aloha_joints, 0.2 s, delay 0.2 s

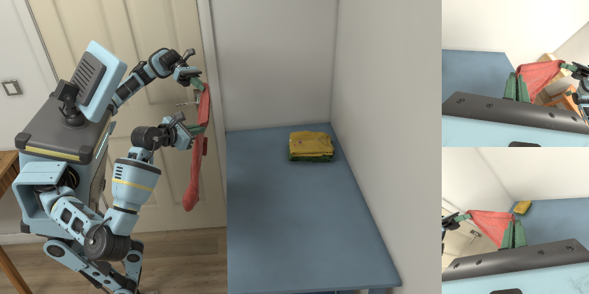R joints 105 47 -44 109 81 -63 37, 554 -147 520, 66 67 -34, 58 -74 -32, 2. L joints 126 57 -72 109 94 -47 35, 551 156 516, 65 -68 -35, -60 -74 32, 3. Torso joints 453. Base. Camera 690 -1171 1157, -6 82 -57, 99 0 -11
[2.193, 0.992, -1.265, 1.909, 1.635, -0.817, 0.602, 0.02, 1.836, 0.820, -0.769, 1.907, 1.412, -1.102, 0.641, 0.02, 0.453, 0.000, 0.000, 0.000]

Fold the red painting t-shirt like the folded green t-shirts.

[2.193, 0.989, -1.266, 1.906, 1.634, -0.817, 0.603, 0.00, 1.836, 0.819, -0.769, 1.904, 1.413, -1.101, 0.639, 0.00, 0.453, 0.001, 0.000, 0.000]
